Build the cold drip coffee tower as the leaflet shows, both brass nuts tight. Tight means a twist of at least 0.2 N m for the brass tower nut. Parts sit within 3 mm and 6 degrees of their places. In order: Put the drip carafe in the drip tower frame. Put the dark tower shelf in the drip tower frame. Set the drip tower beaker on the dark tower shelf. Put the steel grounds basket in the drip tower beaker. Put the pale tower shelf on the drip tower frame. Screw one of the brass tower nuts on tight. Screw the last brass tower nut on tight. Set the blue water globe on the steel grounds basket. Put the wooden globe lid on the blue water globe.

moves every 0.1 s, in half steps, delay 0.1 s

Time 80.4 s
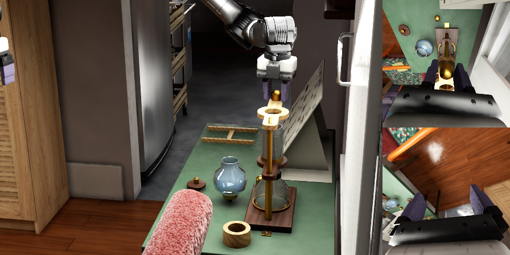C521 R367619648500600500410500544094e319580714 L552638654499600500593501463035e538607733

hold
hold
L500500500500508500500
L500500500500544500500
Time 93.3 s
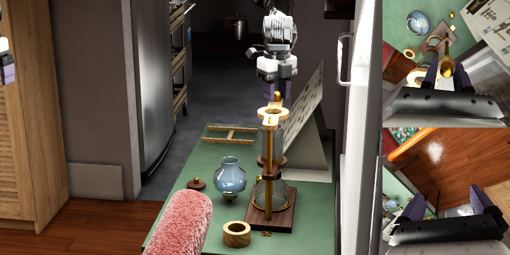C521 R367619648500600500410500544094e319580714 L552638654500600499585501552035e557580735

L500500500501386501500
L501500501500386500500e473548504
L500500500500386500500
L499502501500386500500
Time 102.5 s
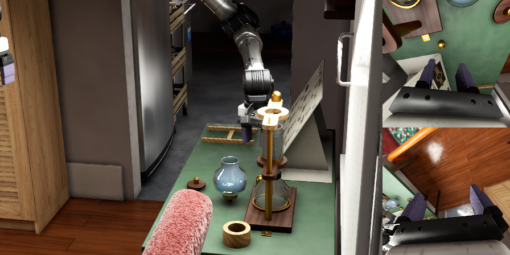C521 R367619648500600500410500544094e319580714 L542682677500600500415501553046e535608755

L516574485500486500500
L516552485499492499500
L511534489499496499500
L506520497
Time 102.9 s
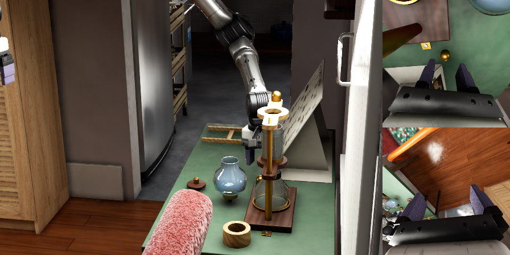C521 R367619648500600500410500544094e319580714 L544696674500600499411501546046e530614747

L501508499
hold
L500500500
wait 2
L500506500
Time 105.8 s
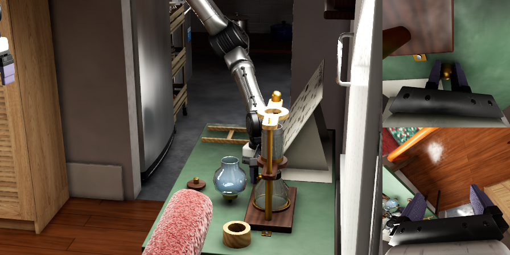C521 R367619648500600500410500544094e319580714 L544709674500600500410500544025e525619740

L494424500500488500500
L484406504500482500500e512482550
L479396504499478501500
L482390504500474503500
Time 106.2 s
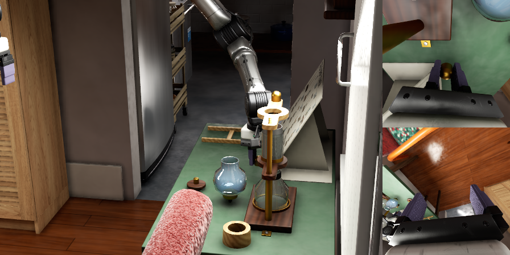C521 R367619648500600500410500544094e319580714 L543692675500600500406500535025e529615748

L489386503501474501500
L494384500500474500500
L496384499500472500500
L494386500501472501500
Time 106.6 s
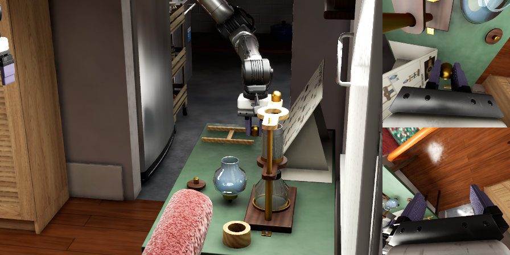C521 R367619648500600500410500544094e319580714 L540669675500600499402500518025e531611755

L496384496501474501500e510492499
L499386490500474500500e516490487
L500390475500474500500e543468472
L502396456501474501500e568440452
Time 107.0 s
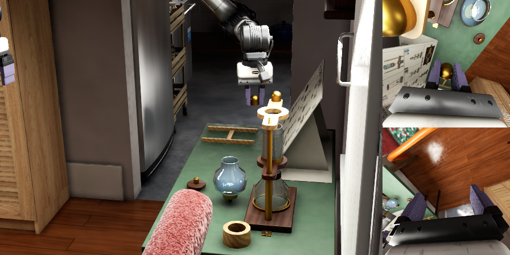C521 R367619648500600500410500544094e319580714 L540646674500600499400500499025e534609756

L505408434501474501500e581420428
L505426414500472500500e573418411
L505450400500472500500e549442398
L508468391499474501500e522468391
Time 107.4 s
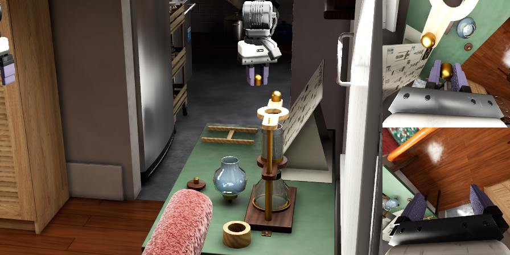C521 R367619648500600500410500544094e319580714 L540628660501600500402501480025e548595743

L509484387499474501500
L509494387500474500500
L509500387499474499500
L509500387499476499500
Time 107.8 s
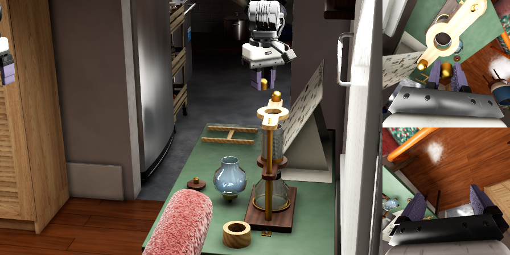C521 R367619648500600500410500544094e319580714 L542626637500600501408500462025e551589720

L509504395497478500500
L509512410497480500500
L507522434499484499500
L503528460500488500500
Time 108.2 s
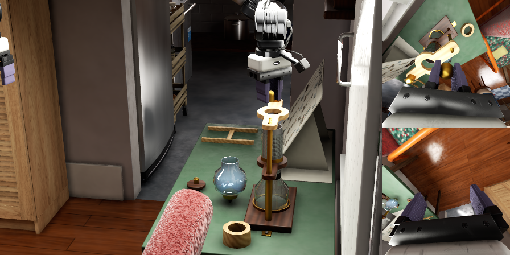C521 R367619648500600500410500544094e319580714 L544627617500600500415500448025e547584700

L500526480
L499520493
L499510499499500499500
hold
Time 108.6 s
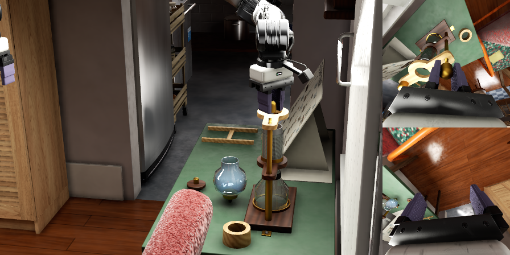C521 R367619648500600500410500544094e319580714 L544631613500600500417500444025e544584695

hold
hold
L500502500
L500506500
L499510501501500501500
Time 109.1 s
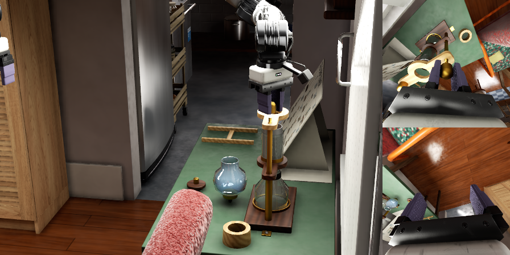C521 R367619648500600500410500544094e319580714 L544632613500600499417500444025e544585695

L497514500
L497518500
L500518500
L500516500
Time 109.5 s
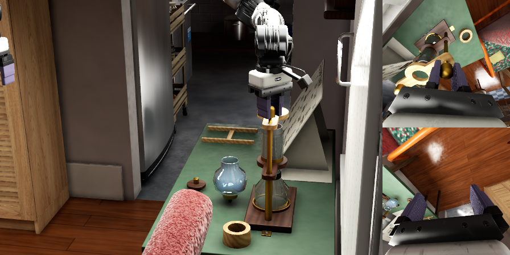C521 R367619648500600500410500544094e319580714 L544635613500600500417500444025e543586695

L500514500
L500510500
L500506500
hold
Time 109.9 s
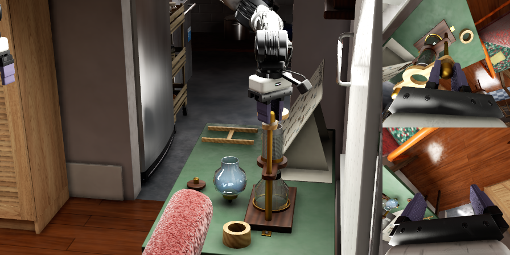C521 R367619648500600500410500544094e319580714 L544638613500600500417500444025e542587695

hold
hold
L499500501500544500500
L499500501500588500500
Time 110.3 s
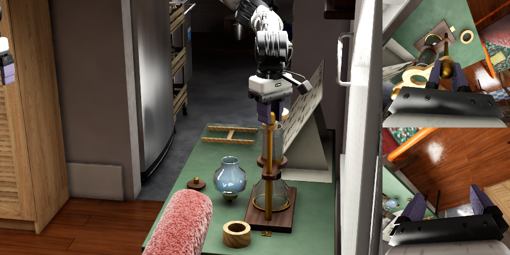C521 R367619648500600500410500544094e319580714 L544638613500600500416500446025e542587695

L499500501500610500500
L499498501500612500500
L497498500500612500500
L497498500500612500500
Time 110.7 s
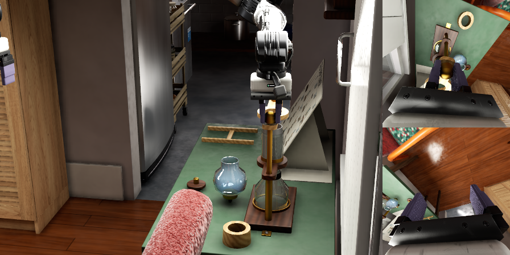C521 R367619648500600500410500544094e319580714 L544638613500600500402500519025e545583694

L497498500500612500500
L497498500501614499500
L497498500500614500500
L496498501500612500500
